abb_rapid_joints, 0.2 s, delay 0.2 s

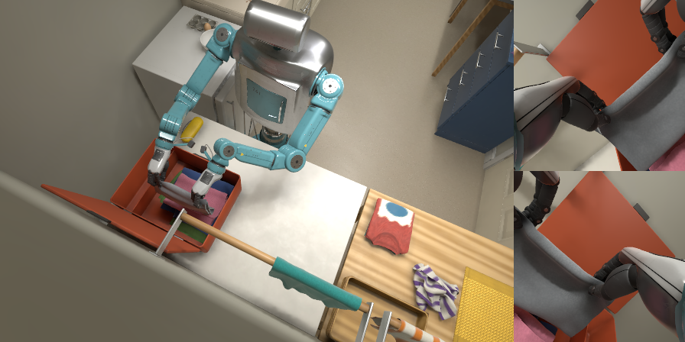R joints 60 12 -30 87 15 -68 22, 691 -119 277, 43 8 -90, 89 16 44, 3, tips 16 36 125, 21 54 126, 3 53 126. L joints 65 4 -44 85 -3 -81 47, 670 50 277, 44 3 -90, -90 -7 -44, 3, tips 16 -35 125, 23 -53 126, 5 -53 125. Torso joints 317. Base. Camera 838 392 1278, -35 -21 -91, -54 84 2
T_ROB_R: MoveAbsJ [60.1,12.3,-29.8,86.9,14.7,-68.5,22.1], vmax, fine, tool0;
T_ROB_R: g_MoveTo 2.7;
T_ROB_R: Set_thumb [15.9,35.6,125.3];
T_ROB_R: Set_index [21.4,53.7,126.5];
T_ROB_R: Set_middle [3.4,52.9,125.9];
T_ROB_L: MoveAbsJ [65.0,3.9,-44.3,84.9,-3.0,-81.3,47.1], vmax, fine, tool0;
T_ROB_L: g_MoveTo 2.9;
T_ROB_L: Set_thumb [16.5,-35.1,124.5];
T_ROB_L: Set_index [22.6,-52.6,125.5];
T_ROB_L: Set_middle [4.8,-53.4,124.8];
Set_torso [317.3];
Set_base [0.0,0.0,0.0];

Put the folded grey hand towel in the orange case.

T_ROB_R: MoveAbsJ [59.5,11.8,-32.0,79.9,14.0,-61.6,23.0], vmax, fine, tool0;
T_ROB_R: g_MoveTo 0.0;
T_ROB_R: Set_thumb [18.6,69.2,109.9];
T_ROB_R: Set_index [19.0,30.7,115.7];
T_ROB_R: Set_middle [4.6,40.9,119.4];
T_ROB_L: MoveAbsJ [63.3,3.5,-44.9,78.8,-4.4,-74.9,48.4], vmax, fine, tool0;
T_ROB_L: g_MoveTo 0.0;
T_ROB_L: Set_thumb [18.9,-66.0,110.6];
T_ROB_L: Set_index [18.8,-32.5,115.5];
T_ROB_L: Set_middle [4.8,-43.7,119.5];
Set_base [-0.1,0.0,0.0];
